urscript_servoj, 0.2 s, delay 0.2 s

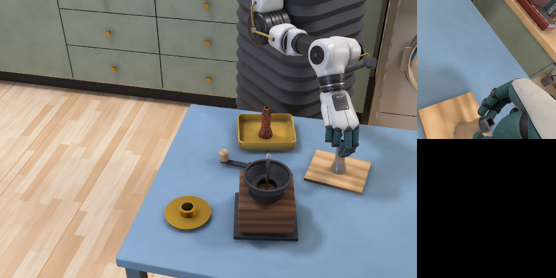R joints 8 5 98 -8 -71 21, 485 -294 84, 0 0 -100, 94 -34 0, 23, tips 15 27 124, 24 66 125, 6 65 125, -10 40 66, -22 39 60. Torso joints 424. Base. Camera 1186 -1091 902, -68 41 -61, 54 84 -3
servoj([0.1345, 0.0888, 1.7103, -0.1413, -1.2317, 0.3690])
rq_move(193)
set_thumb([0.015, 0.027, 0.124])
set_index([0.024, 0.066, 0.125])
set_middle([0.006, 0.065, 0.125])
set_ring([-0.010, 0.040, 0.066])
set_little([-0.022, 0.039, 0.060])
set_torso([0.424])
set_base([0.000, 0.000, 0.0000])

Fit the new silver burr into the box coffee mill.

servoj([0.1342, 0.0886, 1.7105, -0.1420, -1.2309, 0.3694])
rq_move(246)
set_thumb([0.015, 0.028, 0.125])
set_index([0.024, 0.059, 0.125])
set_middle([0.006, 0.059, 0.125])
set_little([-0.022, 0.040, 0.059])
set_base([0.000, 0.000, 0.0004])
